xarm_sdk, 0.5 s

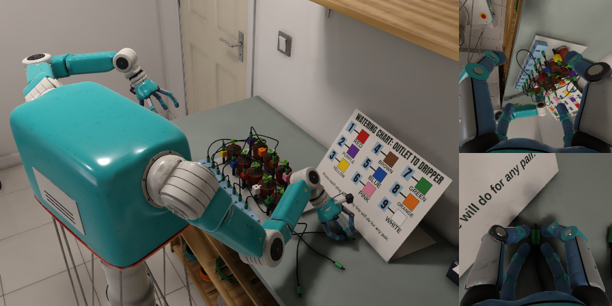R 520 -433 26, 19 -67 -72, -81 31 -50, 25, tips 0 -19 123, 19 0 123, 0 19 123, -19 0 123. L 395 254 237, 22 -49 -84, 74 65 -18, 99, tips 0 56 123, 56 0 123, 0 -56 123, -56 0 124. Base. Camera -406 -787 1003, 60 54 -59, 67 -74 0
right.set_servo_cartesian([519.7, -433.4, 26.1, -144.9, -29.0, -129.6])
right.set_gripper_position(167)
right.move_thumb(0.0, -18.9, 123.1)
right.move_index(18.9, 0.0, 123.2)
right.move_middle(0.0, 19.3, 123.0)
right.move_ring(-19.2, 0.0, 122.9)
left.set_servo_cartesian([395.1, 254.4, 236.8, -167.9, 30.6, 137.5])
left.set_gripper_position(668)
left.move_thumb(0.0, 56.4, 123.3)
left.move_index(56.0, 0.0, 123.5)
left.move_middle(0.0, -56.1, 123.4)
left.move_ring(-56.1, 0.0, 123.6)
base.move(0.0, 0.0, 0.0)

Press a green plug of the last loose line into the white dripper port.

right.set_servo_cartesian([519.5, -433.1, 16.7, -145.0, -29.0, -129.5])
right.move_thumb(0.0, -18.9, 123.5)
right.move_index(19.3, 0.0, 123.4)
right.move_middle(0.0, 19.9, 123.5)
right.move_ring(-18.8, 0.0, 122.6)
left.set_servo_cartesian([395.0, 254.4, 236.9, -167.9, 30.6, 137.5])
left.set_gripper_position(671)
left.move_thumb(0.0, 56.0, 123.2)
left.move_index(55.9, 0.0, 123.3)
left.move_middle(0.0, -56.0, 123.2)
left.move_ring(-55.8, 0.0, 123.4)
